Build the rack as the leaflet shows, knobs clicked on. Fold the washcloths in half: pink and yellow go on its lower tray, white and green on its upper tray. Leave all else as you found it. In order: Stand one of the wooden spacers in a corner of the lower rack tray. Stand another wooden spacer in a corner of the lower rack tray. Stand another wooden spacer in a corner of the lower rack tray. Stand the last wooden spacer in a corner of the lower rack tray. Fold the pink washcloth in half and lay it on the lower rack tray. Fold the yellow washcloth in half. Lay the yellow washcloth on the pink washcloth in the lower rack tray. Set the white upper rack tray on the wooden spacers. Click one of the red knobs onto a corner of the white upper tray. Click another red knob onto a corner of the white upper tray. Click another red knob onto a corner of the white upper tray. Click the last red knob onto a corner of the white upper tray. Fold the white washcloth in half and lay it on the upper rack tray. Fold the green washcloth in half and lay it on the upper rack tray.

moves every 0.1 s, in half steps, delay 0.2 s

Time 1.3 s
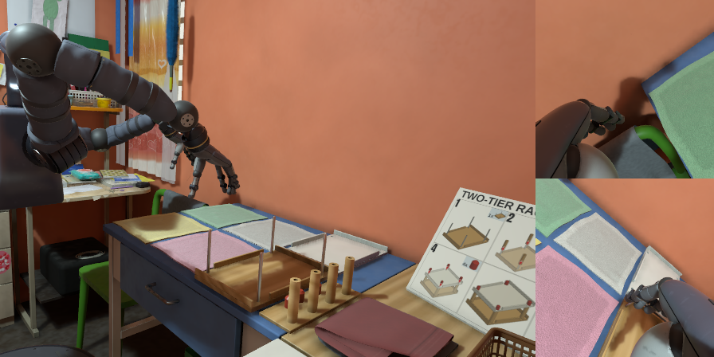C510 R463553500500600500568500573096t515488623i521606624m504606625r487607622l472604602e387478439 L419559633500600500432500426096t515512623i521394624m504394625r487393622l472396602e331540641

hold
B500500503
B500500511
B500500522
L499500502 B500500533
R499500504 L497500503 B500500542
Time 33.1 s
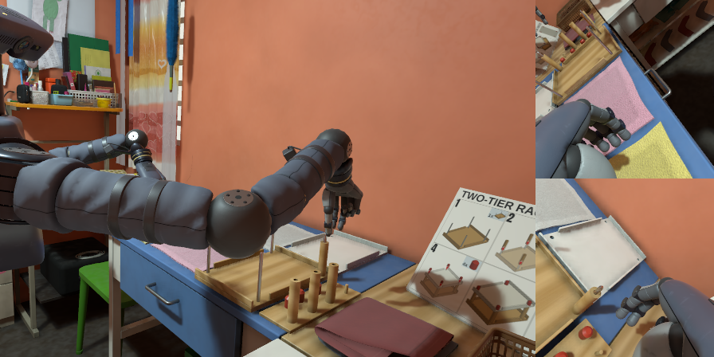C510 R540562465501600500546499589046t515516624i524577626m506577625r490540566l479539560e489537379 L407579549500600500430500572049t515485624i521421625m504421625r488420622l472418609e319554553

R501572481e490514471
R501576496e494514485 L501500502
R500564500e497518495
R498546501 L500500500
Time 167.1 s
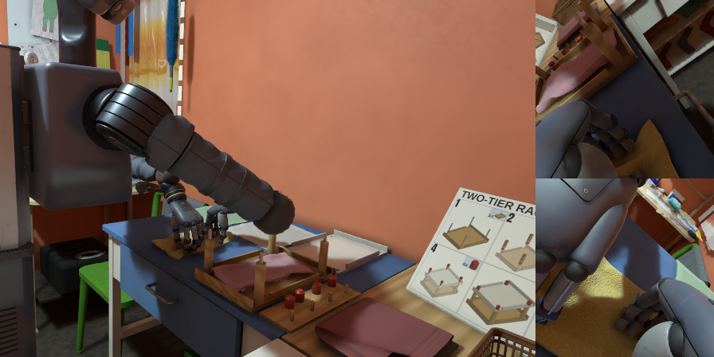C510 R463600543492599508425489565029t515519625i521562625m504564625r488562621l472564609e504551450 L443600517501600499426502568022t515473625i521436626m504436625r488437622l472435609e358546575

R495508505i500493500m500495500r500495500l500495500 L494508508t500493500i500509499m500506500r500506500l500505500
R495506505i500494500m500495500r500495500l500494500 L495508505i500507499m500506499r500506500l500505500
R495506505i500493499m500494500r500495500l500494500 L495508505t500492499i500507499m500506499r500506500l500505500
Ri500493498m500494499r500495500l500494500 L495508505t500492499i500507498m500506499r500506499l500505500
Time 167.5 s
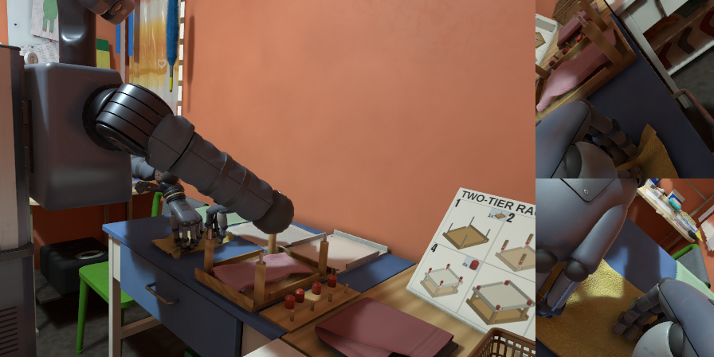C510 R462600544492599508425489565025t515517625i521556626m504558626r488556622l472558609e503551451 L442600518502600499426502568010t515468625i521444626m504441626r488444622l472441609e357545576

R499506502m500494499r500495500l501495500 Lt500492499m500506500r500505499l500505500
Rm500494499r500496500 Lt500497499i499503499m500506500l500505500
Rm500494499r500497500 Li499503499m500506499
R498508501t500515498m500498499 Lt501488497i499506498m501504498
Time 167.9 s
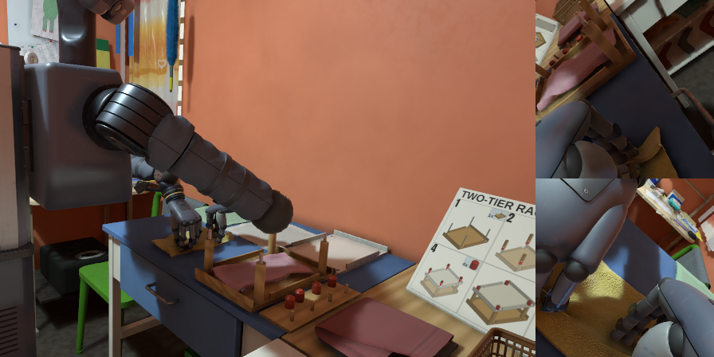C510 R461600545491599508425489565018t515519625i521549625m504553626r487551622l472551610e503551451 L442600518502600499426502568003t515465626i522447626m504446626r488451622l472447609e356545576

Rt502531492i499490496m501495497 L497508505t503472489i499514494m501507495
Rt504544483i498483491m501491494 Lt505459480i498522490m501510494
Rt505540480i497480489m501489494 Lt506455475i497525488m501513493
Rt505539481i496479489m501489495 Lt506457475
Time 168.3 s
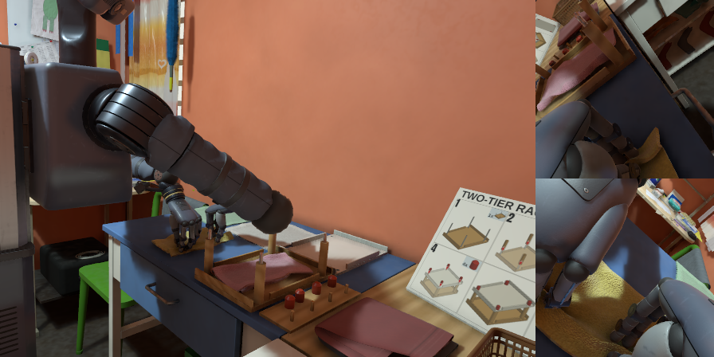C510 R461600545491599508425488565003t515530624i522546624m504549625r487547622l473549609e503551451 L442600518502600499426502568001t515463625i522447626m504448626r488453621l472451609e356545576

Lt506456475i497525487
R501502502t506539481i497478488m501489495 L499506502i497526487
R499498502498500499500t506540479m501489494 L499500502
R497490503495502495500t506541479 L497492505501500502500m504512494
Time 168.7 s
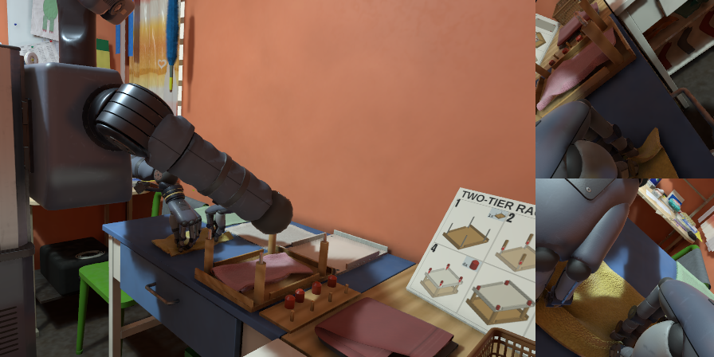C510 R461600545491599508425488565000t515533623i521547624m504546624r487547622l473549609e503551451 L441600518502600499426502568000t515461625i521448626m501450625r488453621l472451609e356545576

R495476505492504492500 L494478508502502501500
R492466508491504490500 L490466509502502501500
R487464512492502492500 L486466510
R483466515494502493500 L481468515501500502500
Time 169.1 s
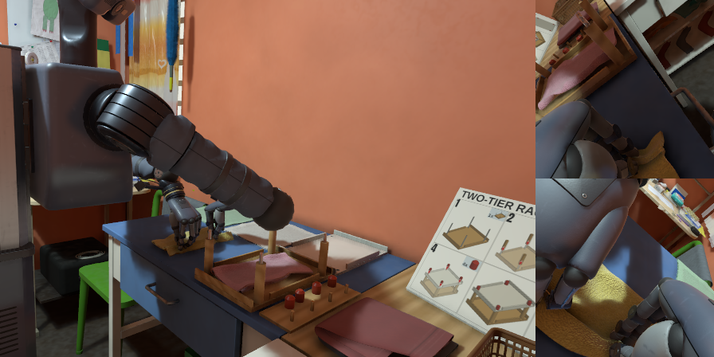C510 R461598545495600504425493566000t515534624i521547625m504546625r487547622l473549609e504549453 L441598520501600499427501568000t515460625i522447626m501450625r488453621l472451609e355544577

R482470517 L480472520
R482476517 L478474520
R482478517 L476476521
R481480515 L475476523
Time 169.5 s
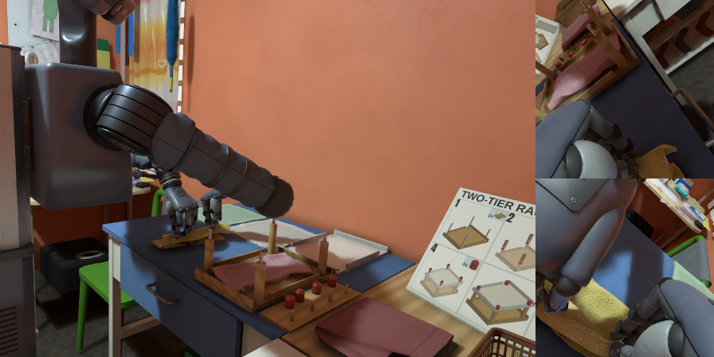C510 R458590548500600500426500567000t515534624i521548625m504546625r487547622l473549609e503544459 L437591523500600500427500568000t515460625i522447626m501450625r488453621l472451609e351539578

R478478518 L475478523
R477478523 L475482523
R474482526 L474484526
R473486524 L472486526
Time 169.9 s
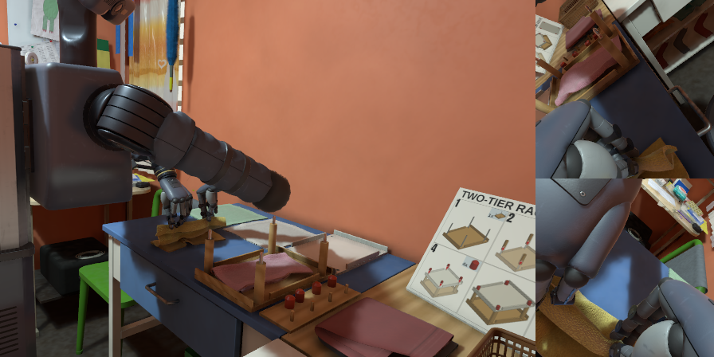C510 R453586552500600500426500567000t515534624i521548625m504546625r487547622l473549609e501542464 L432586528500600500427500568000t515460625i522447626m501450625r488453621l472451609e344533579

R475488521 L472490526
R476492521 L472492526
R476494521 L472494526
R478494520 L472494526
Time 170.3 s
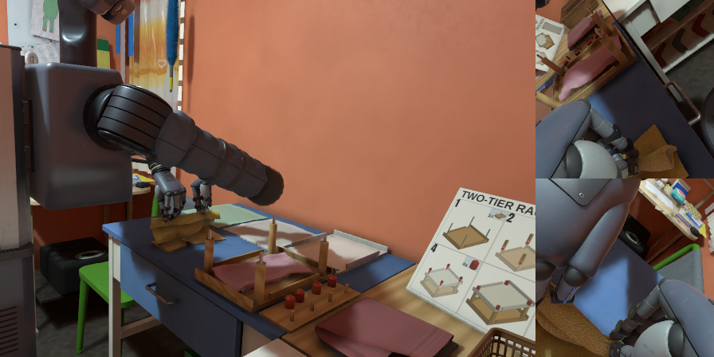C510 R448583557500600500426500567000t515534624i521548625m504546625r487547622l473549609e498541471 L426583533500600500427500568000t515460625i522447626m501450625r488453621l472451609e336528578

R482494517 L475494523
R485494514 L478494520
R488496509 L485496514
R495498505 L492498508
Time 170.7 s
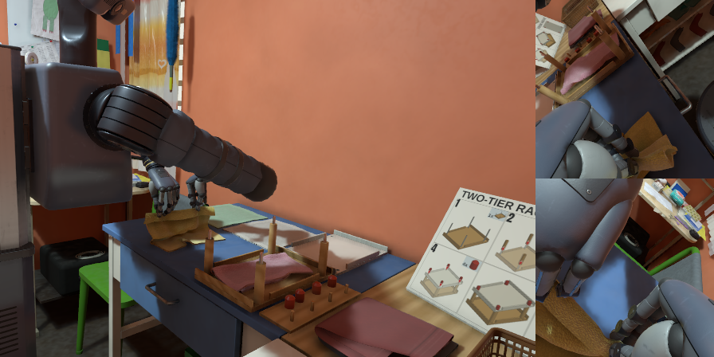C510 R443581562500600500426500567000t515534624i521548625m504546625r487547622l473549609e494540475 L419581539500600500427500568000t515460625i522447626m501450625r488453621l472451609e328524576

hold
hold
L500500500
hold
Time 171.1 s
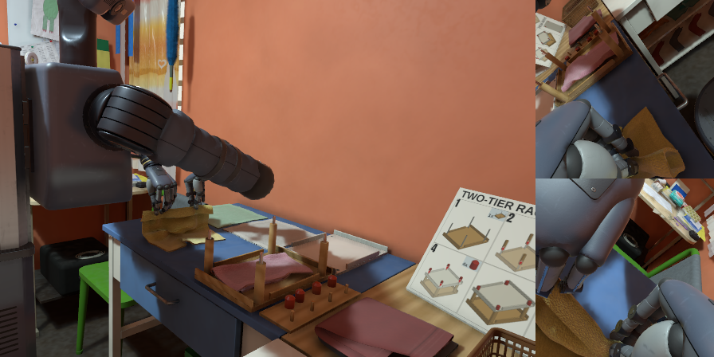C510 R441580563500600500426500567000t515534624i521548625m504546625r487547622l473549609e493539477 L417580541500600500427500568000t515460625i522447626m501450625r488453621l472451609e325522576

hold
hold
hold
hold
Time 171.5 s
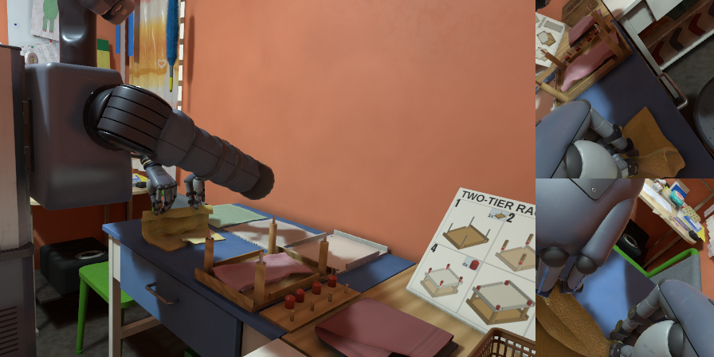C510 R441580563500600500426500567000t515534624i521548625m504546625r487547622l473549609e493539477 L417580541500600500427500568000t515460625i522447626m501450625r488453621l472451609e325522576

R501502498 L503502497
R506504492501500502500e510498491 L506504492502500501500
R515508486503500505500 L513508486505500505500
R522510482506500507500 L518510483506500507500
R524512479506500507500 L522512480506500507500
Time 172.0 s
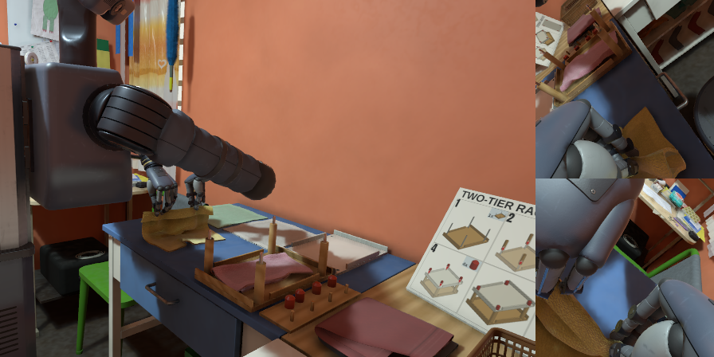C510 R442581562499600501426499567000t515534624i521548625m504546625r487547622l473549609e493539476 L418581540499600501427498568000t515460625i522447626m501450625r488453621l472451609e326523576

R524514479506500507500 L520514480506498507500
R522516480506500507500 L518516481506498507500
R520518480505500505500 L518516483505500505500
R520518480505500505500 L518516483505500505500e539510508
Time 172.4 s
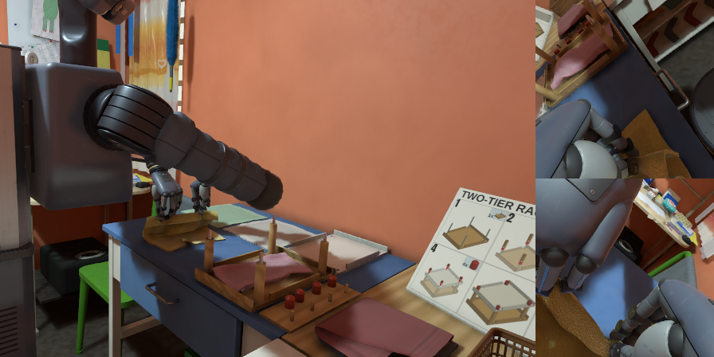C510 R447584558493600505426491567000t515534624i521548625m504546625r487547622l473549609e498543469 L422584536493600506427491567000t515460625i522447626m501450625r488453621l472451609e334527578

R520518482503500505500 L516518483505500505500e539510506
R520520482503500505500 L517518485505500505500e536518503
R518520483505500505500 L516520483505500505500
R519522485505500505500 L514522484505500505500
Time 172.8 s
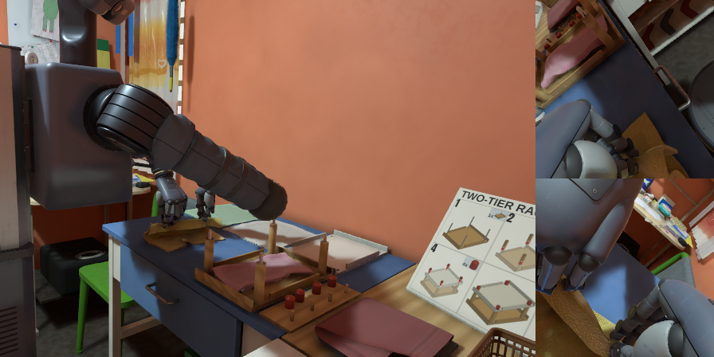C510 R451588554490599509427486567000t515534624i521548625m504546625r487547622l473549609e500547462 L426588533489599510427486567000t515460625i522447626m501450625r488453621l472451609e343531580

R517522485503500505500 L514522484503500505500
R515520486503500503500 L513522488503500503500
R513518488503500503500 L510520491503500503500
R509514494 L504512493
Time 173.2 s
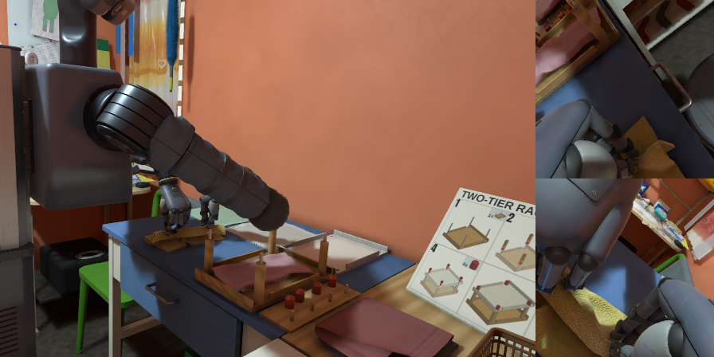C510 R454592551486598512427482566000t515534624i521548625m504546625r487547622l473549609e501551455 L429592530486598513428481567000t515460625i522447626m501450625r488453621l472451609e351536580

R505508497 L503508495
hold
hold
R500500500
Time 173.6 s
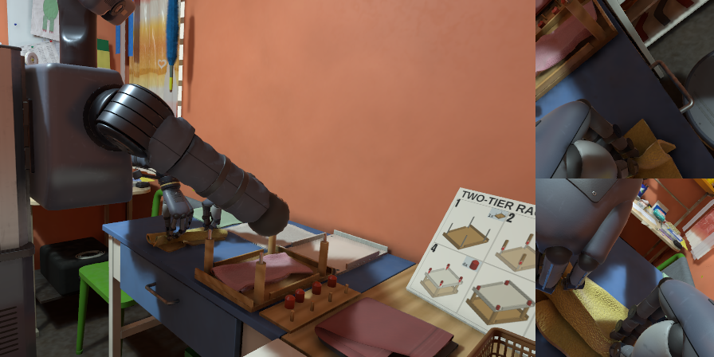C510 R456595549485598513428480566000t515534624i521548625m504546625r487547622l473549609e501553452 L431595529484598514428479566000t515460625i522447626m501450625r488453621l472451609e354538579

hold
Rt505539480m501489494
Rt504530487i498486493m500496496r500505500l499505500 L499498498t504468484i498518492m503507496r499496501l499496500
R502498499t501510497i499503499m500509500r499514502l499509501 L501498498t502492495i499501498m502493500r498486502l499490501
R503498497t500496500i500515500m500518501r500516500l499516501 L501498498t501509499i500488500m502488500r500485500l500484500
R503496497t500492501m501514500r501510499l500511500 L502498499t502512500i502488499m501486500l501486500
Rt501489501i500514499m500513500r501507499l501510499 L502496499t501514501i501488499m501489500r501493499l501492499
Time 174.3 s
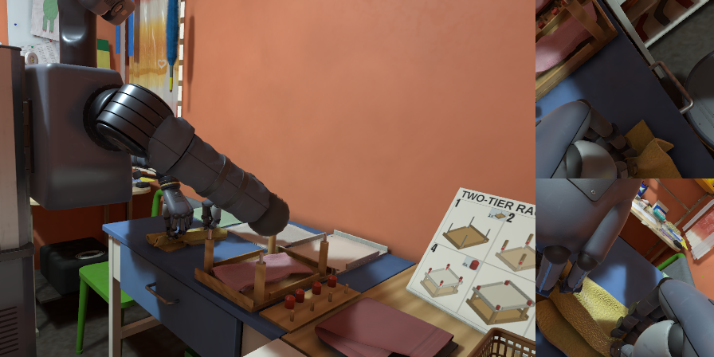C510 R457595549485598513428480566001t514536623i521553625m504552625r487556623l472555610e501553452 L431595528484598514428479566001t514461624i520445626m503445626r486444623l471444610e354538579

R499496498t500496501i500505500m500503500r500503500l501504499 L501496498t500505501i501497499m500498500r500498500l501498500
R499494498t500495500i500506500m500506500r500507500l500507499 L501494498t500505500i500496500m500496500r500493500l500494500
R500490500i500503501m500503500 L502490499
R500484500499500498500r500504500l500504500 L501482502499500498500
